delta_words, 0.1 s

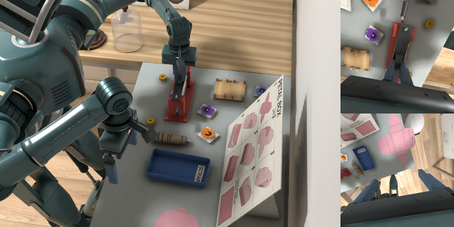R -133 938 741, 0 100 0, -31 0 -95, 110. L 4 1191 1296, 1 100 0, -98 1 18, 15. Base. Camera 1305, -2 73 69, 100 3 0

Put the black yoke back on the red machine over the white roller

R right 0 L right 0 tipaway 0 open 16 B500500500
